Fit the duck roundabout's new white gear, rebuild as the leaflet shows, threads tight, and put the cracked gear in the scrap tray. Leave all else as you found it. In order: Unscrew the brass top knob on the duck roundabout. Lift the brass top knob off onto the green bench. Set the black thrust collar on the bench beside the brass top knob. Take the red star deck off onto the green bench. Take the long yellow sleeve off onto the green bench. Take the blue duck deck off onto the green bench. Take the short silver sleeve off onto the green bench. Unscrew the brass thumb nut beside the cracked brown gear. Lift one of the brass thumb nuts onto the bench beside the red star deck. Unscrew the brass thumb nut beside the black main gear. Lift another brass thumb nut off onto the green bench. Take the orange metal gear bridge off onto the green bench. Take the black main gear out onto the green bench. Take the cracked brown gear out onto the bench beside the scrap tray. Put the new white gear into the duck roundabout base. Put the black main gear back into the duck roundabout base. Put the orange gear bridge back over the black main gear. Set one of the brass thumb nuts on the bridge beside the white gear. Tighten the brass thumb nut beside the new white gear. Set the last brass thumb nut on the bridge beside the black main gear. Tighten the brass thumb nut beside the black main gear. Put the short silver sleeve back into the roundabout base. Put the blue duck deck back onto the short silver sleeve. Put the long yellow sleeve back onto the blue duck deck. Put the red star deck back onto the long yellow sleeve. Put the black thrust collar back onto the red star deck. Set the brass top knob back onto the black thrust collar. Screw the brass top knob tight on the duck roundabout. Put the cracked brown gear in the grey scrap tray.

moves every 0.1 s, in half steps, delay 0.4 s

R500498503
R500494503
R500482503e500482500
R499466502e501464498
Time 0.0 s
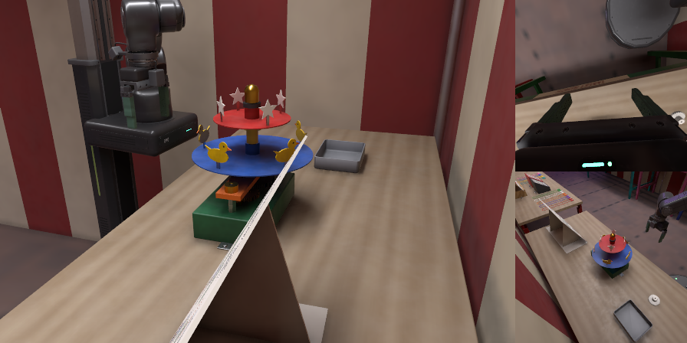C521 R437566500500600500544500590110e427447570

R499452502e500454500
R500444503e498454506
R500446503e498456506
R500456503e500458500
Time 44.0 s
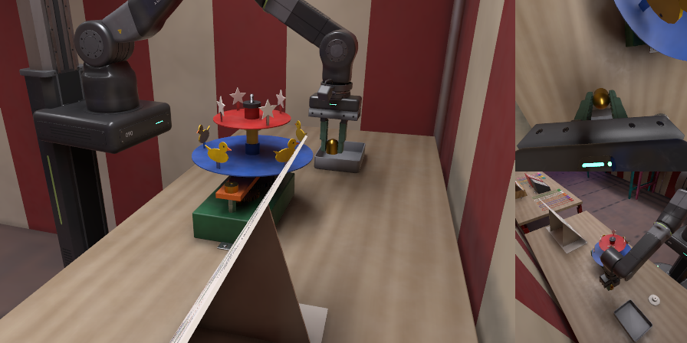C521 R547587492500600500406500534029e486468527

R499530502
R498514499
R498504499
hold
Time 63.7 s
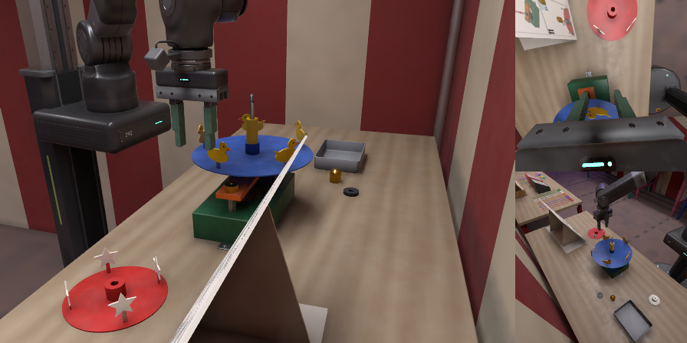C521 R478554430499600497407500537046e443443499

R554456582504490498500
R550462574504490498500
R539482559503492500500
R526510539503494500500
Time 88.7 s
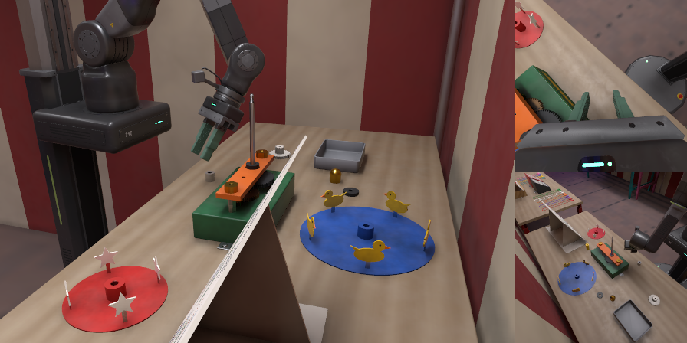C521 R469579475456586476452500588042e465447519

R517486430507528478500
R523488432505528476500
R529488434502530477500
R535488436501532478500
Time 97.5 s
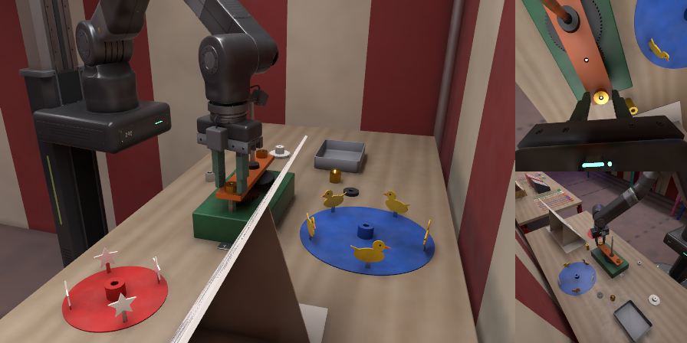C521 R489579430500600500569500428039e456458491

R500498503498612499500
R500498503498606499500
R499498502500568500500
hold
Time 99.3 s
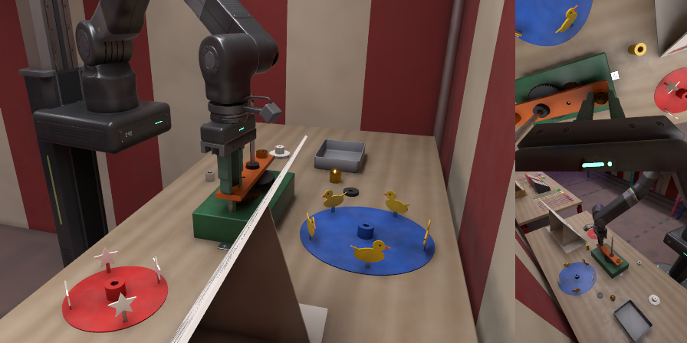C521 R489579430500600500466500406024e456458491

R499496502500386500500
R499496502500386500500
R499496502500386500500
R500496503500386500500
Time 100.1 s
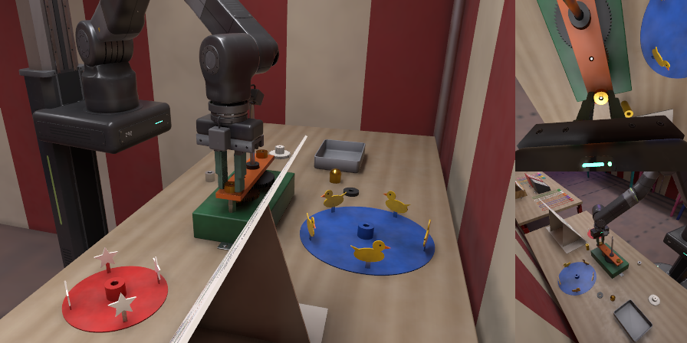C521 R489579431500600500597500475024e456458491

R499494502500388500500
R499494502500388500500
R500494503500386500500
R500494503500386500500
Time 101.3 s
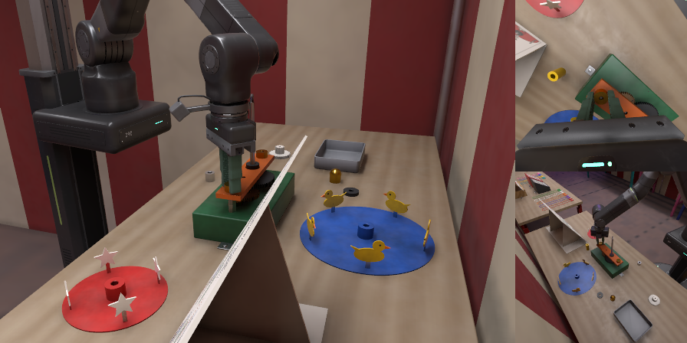C521 R489579430500600500437500578024e456458491

R500492503500386500500
R500492503500386500500
R500492503500412500500
R500492503500456500500
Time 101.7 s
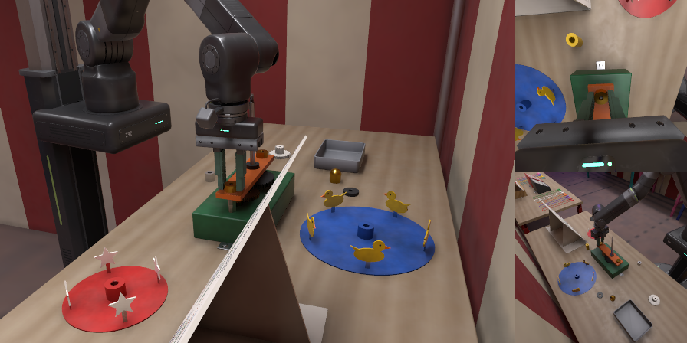C521 R489579430500600500400500505024e456458491

hold
hold
R500492503500500500514
hold
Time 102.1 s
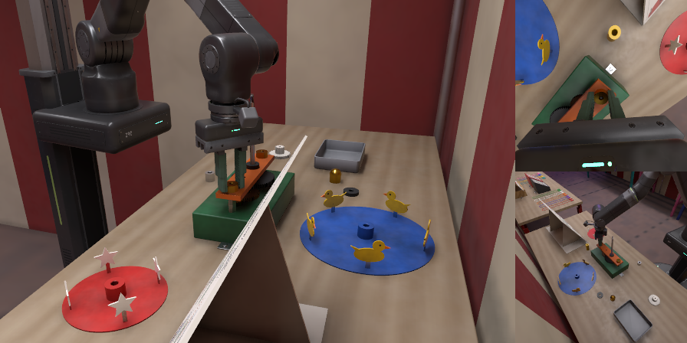C521 R489579430500600500415500447024e456458491

hold
hold
R498498503500510500500
R499500502500548500500
R499500502500588500500
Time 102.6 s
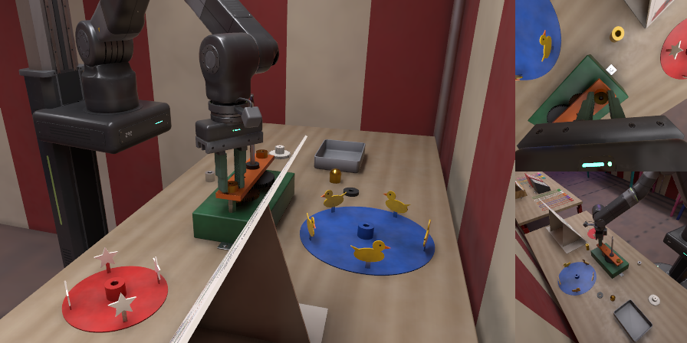C521 R490578430500600500416500446038e456458491

R499500502500608500500
R498498503500614500500
R498498503500614500500
R499498502500614500500
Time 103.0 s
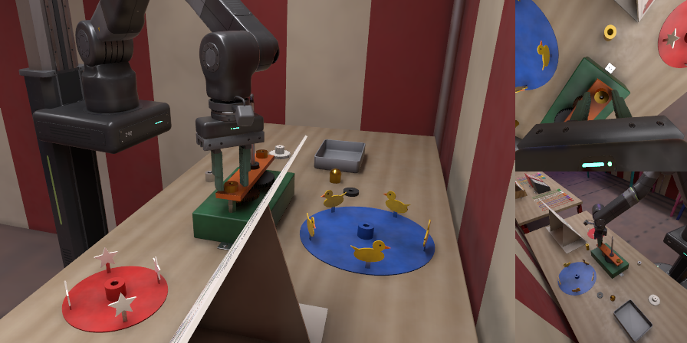C521 R490578430500600500403500477038e456458491

R499500502500614500500
R500498503500614500500
R499498504500614500500
R499498502500614500500
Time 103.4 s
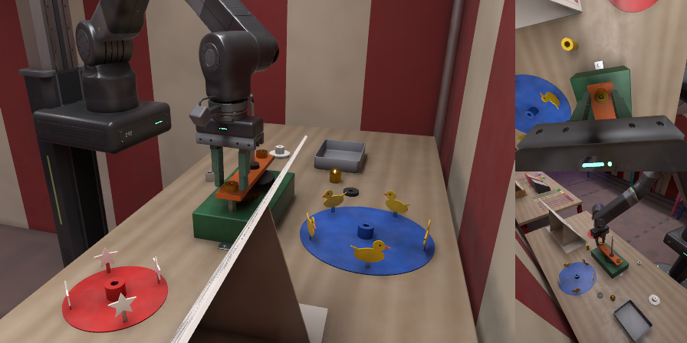C521 R489578430500600500417500556038e456458491

R499498502500614500500
R499498502500612500500
R500498503500612500500
R500500503500614500500
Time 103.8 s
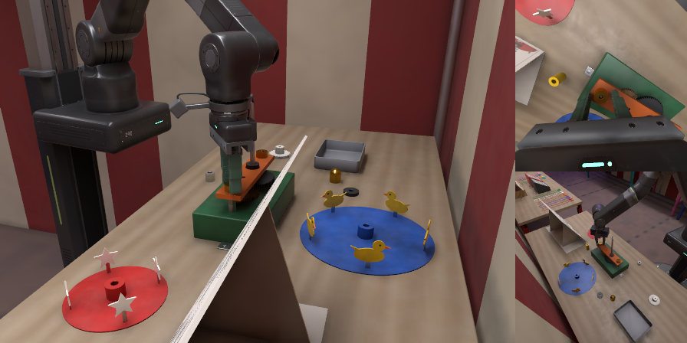C521 R489578430500600500487500599038e456458491

R499500502500614500500
R499498502500614500500
R499498502500614500500
R499498504500614500500
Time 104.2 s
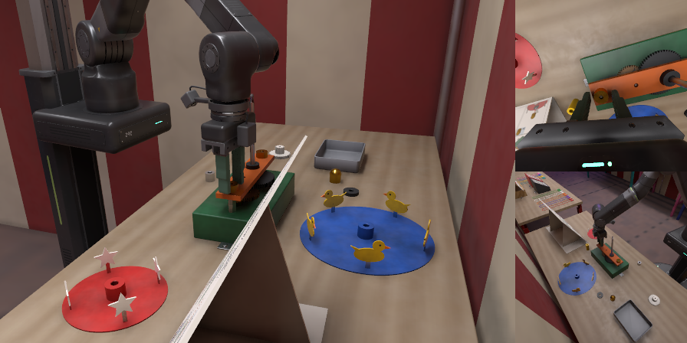C521 R489579430500600500565500576038e456458491

R498498503498614499500
R499498502498614499500
R499498502500614500500
R500500503500612500500
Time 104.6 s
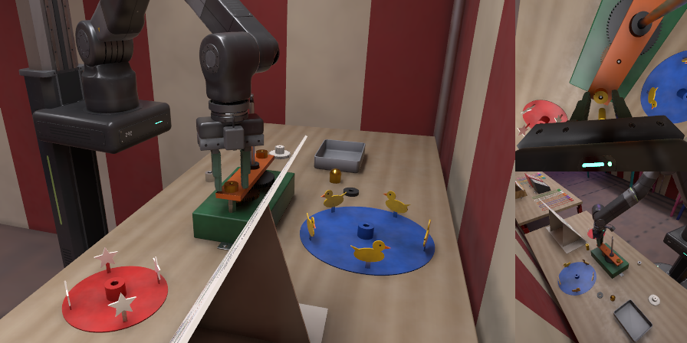C521 R489579430500600500600500503038e456458491

R500498503500612500500
R499498502500614500500
R499498502498614499500
R499500502498614499500
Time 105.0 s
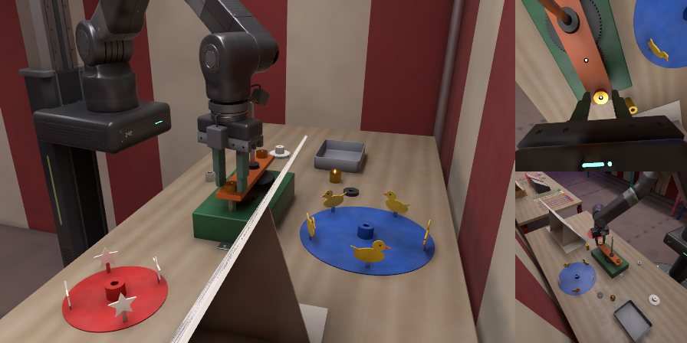C521 R489579430500600500569500428038e456458491

R500498503500614500500
R499498502500606500500
R499498502500566500500
R498498503500526500500
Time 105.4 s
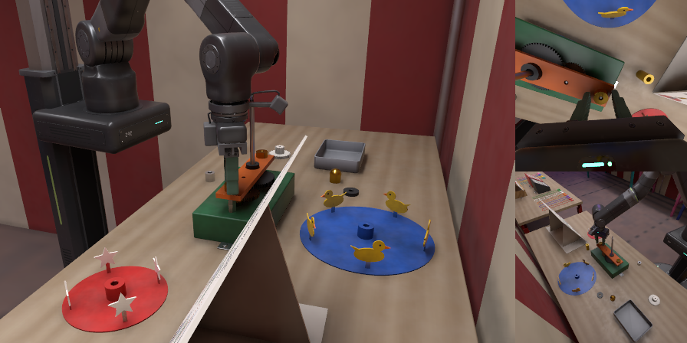C521 R489579430500600500493500400038e456458491

hold
hold
R500498503498498499462
hold
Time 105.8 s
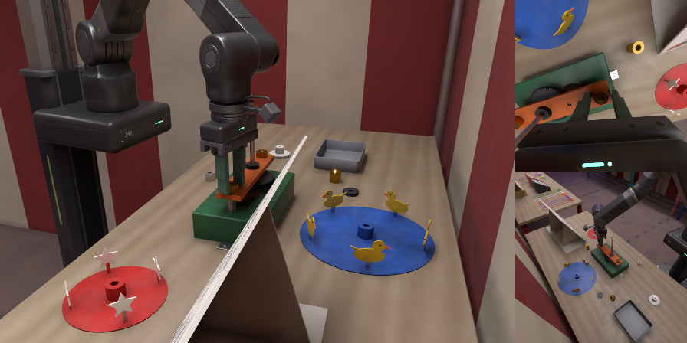C521 R489579430500600500445500416038e456458491

hold
R499498502
hold
hold
R499498502500492500500
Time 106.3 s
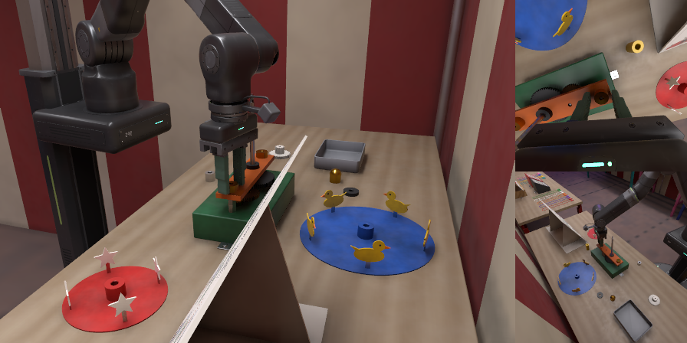C521 R489579431500600500445500416028e456458491

R499498502500454500500
R500498503500412500500
R500498503500390500500
R500498503500386500500
R499496502500386500500
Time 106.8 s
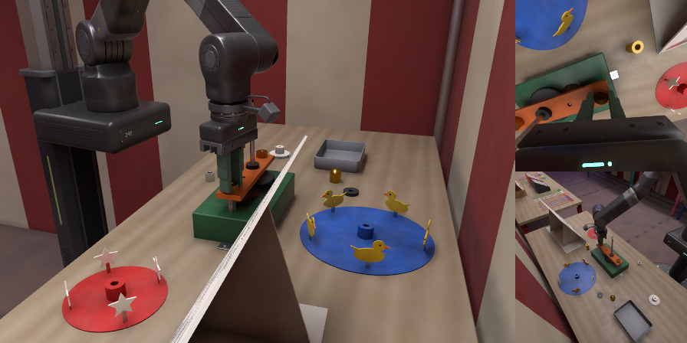C521 R489579430500600500451500413025e456458491

R499496502500386500500
R499496502499386502500
R499496502499388502500
R499496502500388500500
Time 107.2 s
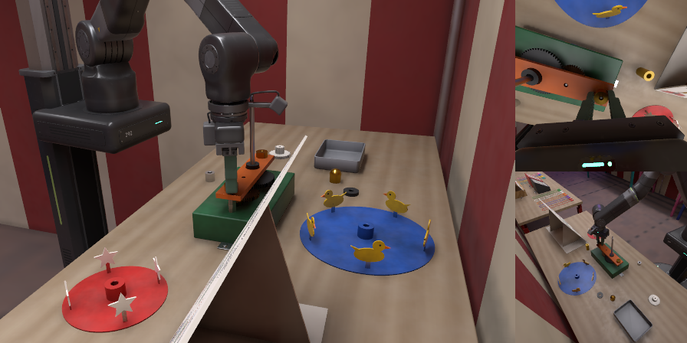C521 R489579431500600500527500404025e456458491

R499496502500386500500
R499496502500386500500
R500496503500386500500
R502496501500386500500
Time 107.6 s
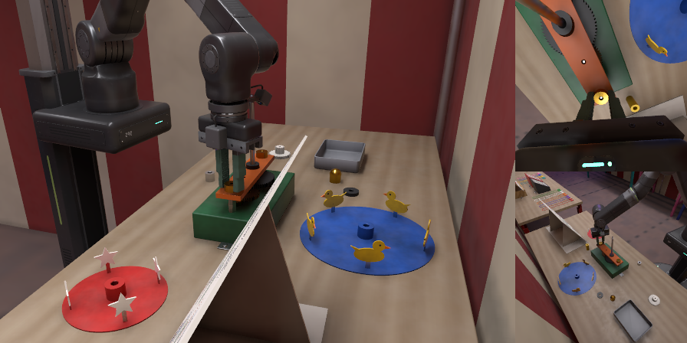C521 R489579431500600500589500455025e456458491

R502496501500386500500
R502494501498386499500
R502494501498386499500
R502494501498386499500
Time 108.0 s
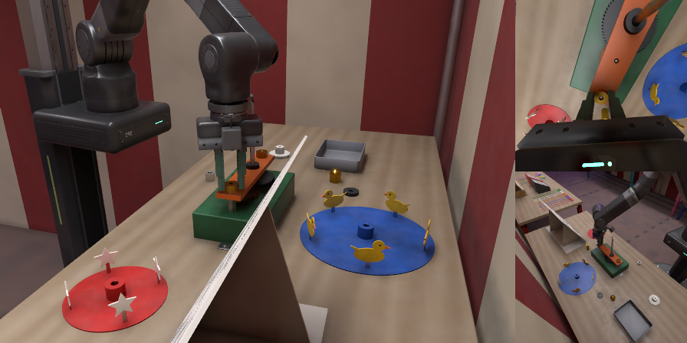C521 R489579431500600500593500536025e456458491

R502494501498386499500
R502494501498386499500
R500494503498386499500
R500494503498386499500
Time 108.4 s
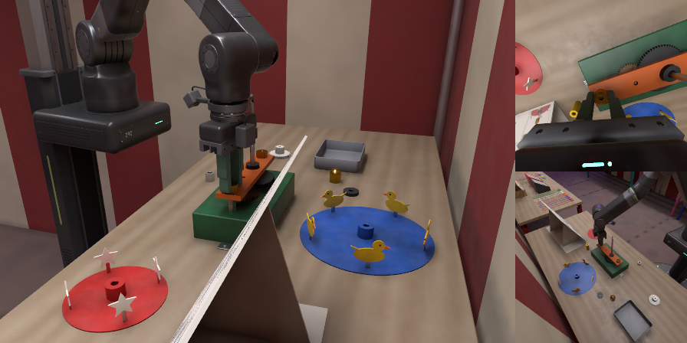C521 R489579431500600500536500593025e456458491

R500494503498386499500
R500494503498386499500
R500494503498386499500
R500492503500386500500
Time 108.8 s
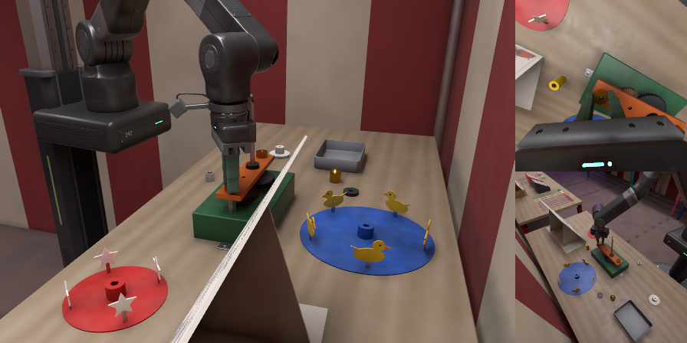C521 R489579430500600500454500589025e456458491

R500492503500386500500
R500492503500386500500
R500492503500394500500
R500492503500434500500
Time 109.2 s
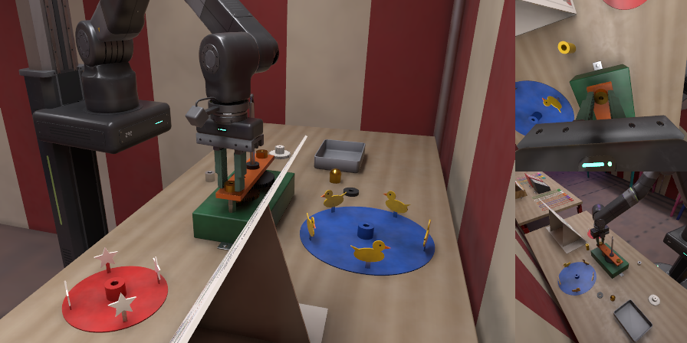C521 R489579430500600500403500526025e456458491

R500492503500474500500
hold
hold
R500492503500502500514
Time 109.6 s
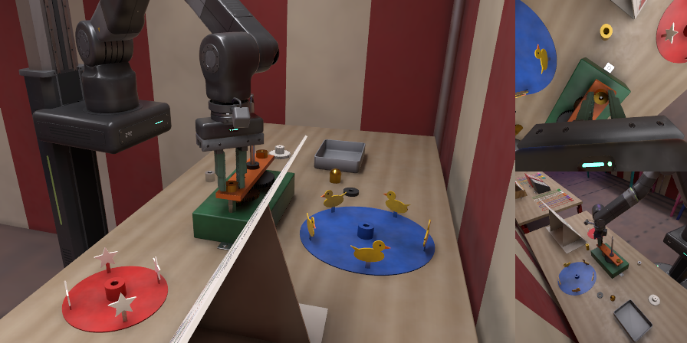C521 R489579430500600500413500451025e456458491

hold
hold
hold
hold
hold
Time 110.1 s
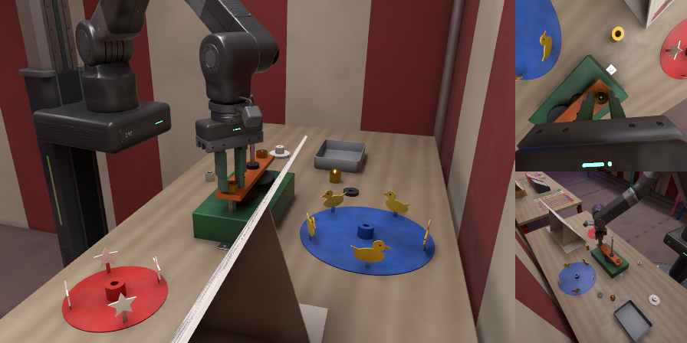C521 R489579430500600500416500446025e456458491

R497500500500508500500
R499500502498546499500
R498500503498588499500
R499498504500610500500
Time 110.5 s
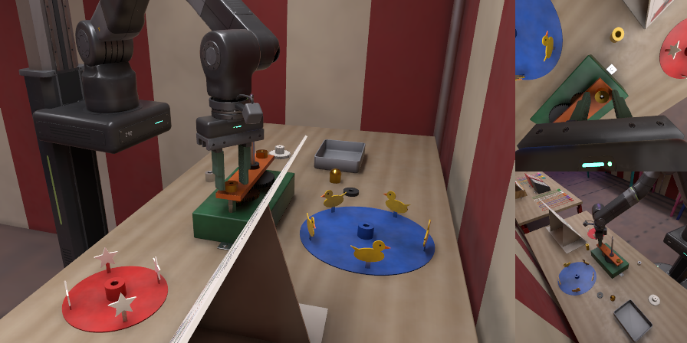C521 R490578431500600500416500446039e456458491

R499498502500614500500
R499498502500614500500
R499498502500614500500
R499498502500614500500
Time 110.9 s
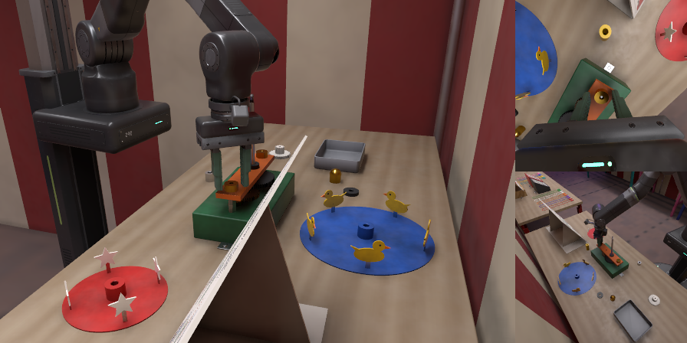C521 R489578431500600500401500487039e456457491

R500500503500614500500
R500500503500614500500
R499498502500612500500
R498498503498612499500
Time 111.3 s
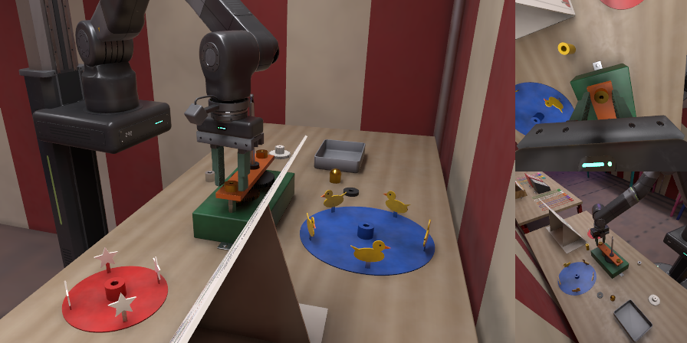C521 R489578430500600500424500565039e456458491

R498498503498614499500
R500498503500614500500
R499498502501614498500
R499498502500614500500
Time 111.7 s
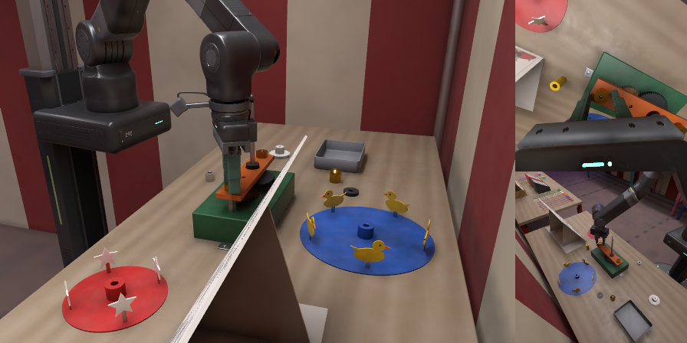C521 R489578430500600500497500600039e456458491

R499498502500614500500
R500500503500614500500
R500500503500614500500
R499498502500612500500
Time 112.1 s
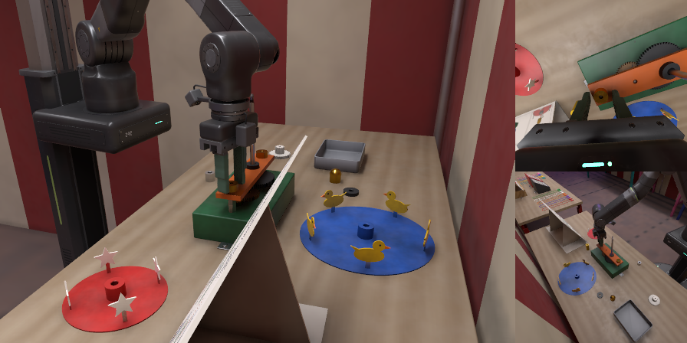C521 R489578430500600500572500569039e456458491

R499498502498612499500
R498498503498614499500
R499498504500614500500
R500498503501614498500
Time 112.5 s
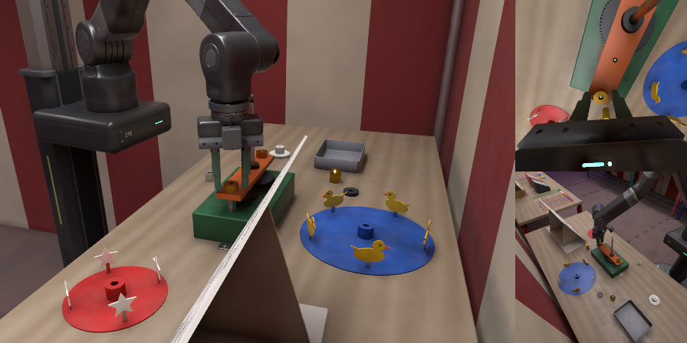C521 R490579430500600500600500493039e456458491

R499498502498614499500
R499498502498614499500
R500498503500614500500
R499500502500614500500
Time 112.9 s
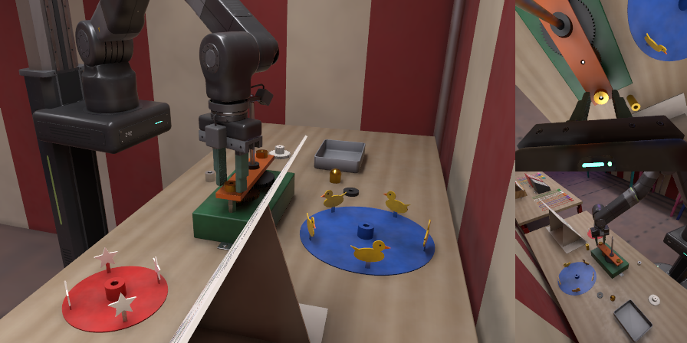C521 R489578431500600500562500421039e456458491

R499500502500606500500
R499498502500566500500
R499498502500524500500
hold
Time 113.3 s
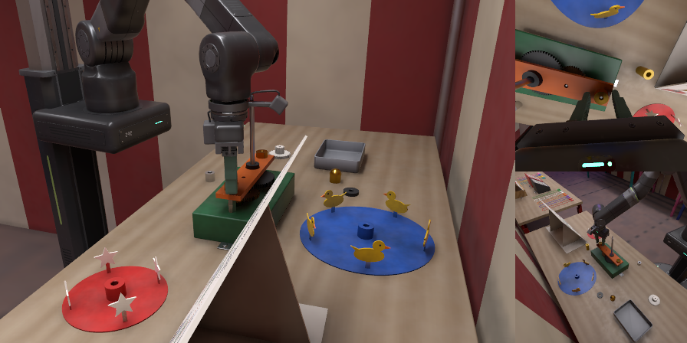C521 R489579430500600500483500402039e456458491

hold
R500498503498500499461
hold
R500496503500500500500
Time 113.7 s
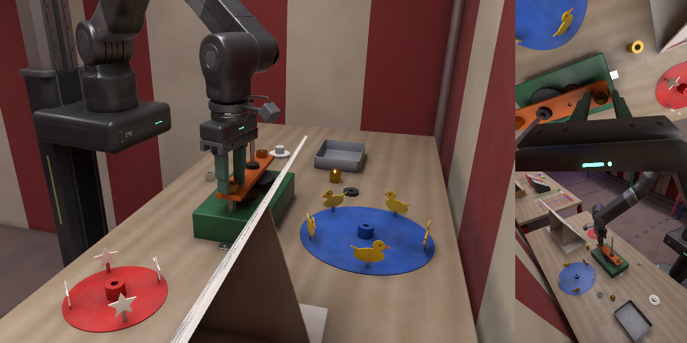C521 R489579430500600500445500416039e456458491

hold
hold
hold
R499498502500492500500
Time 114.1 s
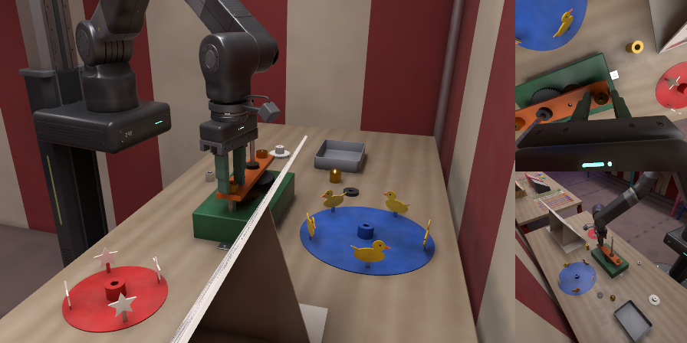C521 R489579430500600500445500416025e456458491

R499498502500454500500
R499498502500412500500
R499496502500390500500
R499496502500386500500
R499496502500386500500
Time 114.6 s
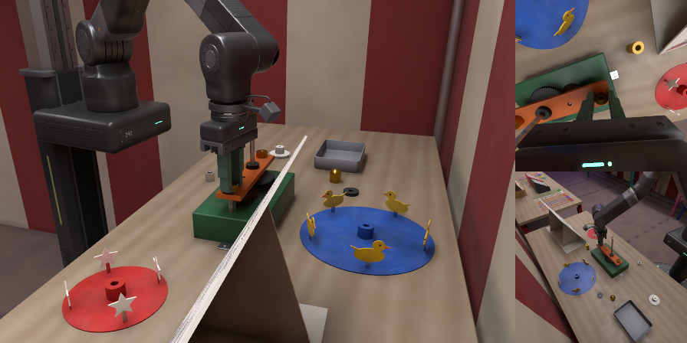C521 R489579430500600500457500410025e456458491

R499496502500386500500
R499496502500386500500
R499496502500386500500
R499496502500386500500
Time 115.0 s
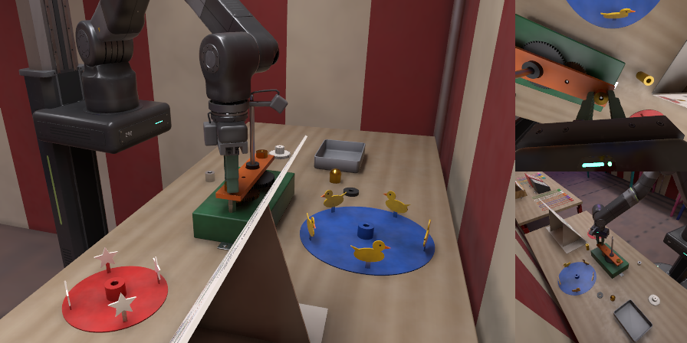C521 R489579431500600500537500407025e456458491

R499496502500386500500
R500494500500388500500
R500494500498388499500
R500494500498386499500
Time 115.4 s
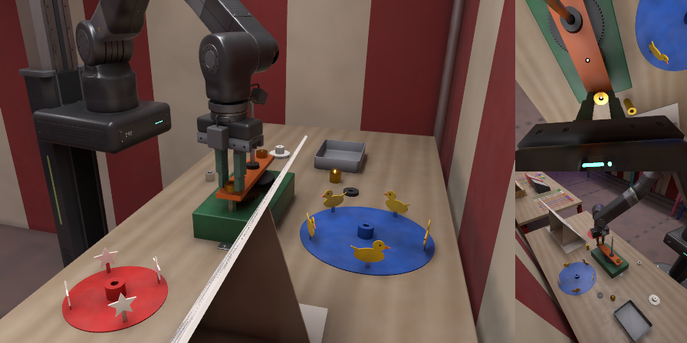C521 R489579431500600500594500465025e456458491

R500494500497386500500
R500494500498386499500
R502494501500386500500
R502494501497386500500
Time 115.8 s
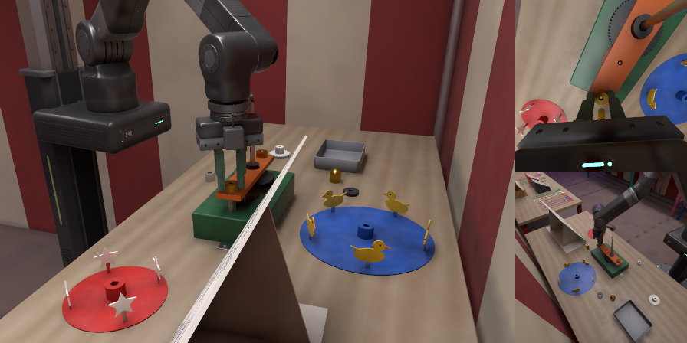C521 R489579431500600500589500546025e456458491

R502494501498386499500
R502494501500386500500
R502494501498386499500
R502494501498386499500
